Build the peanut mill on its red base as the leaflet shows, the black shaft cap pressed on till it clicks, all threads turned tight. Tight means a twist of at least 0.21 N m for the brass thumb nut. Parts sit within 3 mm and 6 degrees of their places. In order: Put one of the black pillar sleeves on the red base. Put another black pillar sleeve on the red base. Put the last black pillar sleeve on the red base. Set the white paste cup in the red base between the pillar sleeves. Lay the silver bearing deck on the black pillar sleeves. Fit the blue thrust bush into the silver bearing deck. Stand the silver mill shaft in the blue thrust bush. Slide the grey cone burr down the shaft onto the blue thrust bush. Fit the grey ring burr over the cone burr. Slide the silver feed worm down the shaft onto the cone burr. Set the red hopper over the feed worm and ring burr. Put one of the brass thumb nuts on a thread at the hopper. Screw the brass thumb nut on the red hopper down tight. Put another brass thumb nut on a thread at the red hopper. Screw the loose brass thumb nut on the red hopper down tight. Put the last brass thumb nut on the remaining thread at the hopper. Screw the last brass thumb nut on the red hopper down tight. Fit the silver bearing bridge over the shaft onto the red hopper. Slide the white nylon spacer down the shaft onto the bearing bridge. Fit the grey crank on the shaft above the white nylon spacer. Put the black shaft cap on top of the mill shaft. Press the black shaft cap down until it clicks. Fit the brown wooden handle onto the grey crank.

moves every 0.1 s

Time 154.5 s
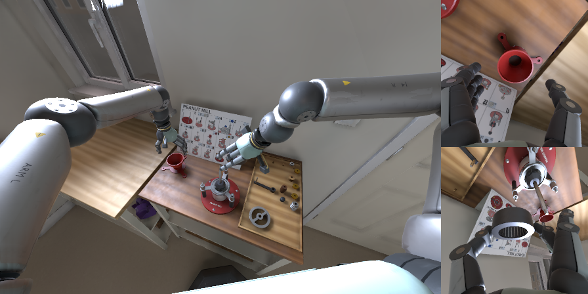C545 R515603343474587541415499447066t500454645i523584643m500539647r477577645e607527308 L436639380500600500400500490114t500566645i523435647m500435647r477435647e420544310

R456485481500487501500e471488514
R465503484500490500500e474499516
R474522488500493501500e480512516
R487534493500496501500e487522514
R496538497e494525511
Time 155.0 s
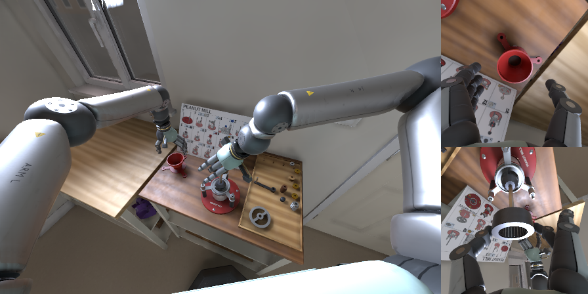C545 R500612337468587536424499435066t500454645i523584643m500539647r477577645e595528316 L436639380500600500400500490114t500566645i523435647m500435647r477435647e420544310

R501538499e499525508
R502538498e499527507
R501535498e499526506
R500531498e498523505
R501522499
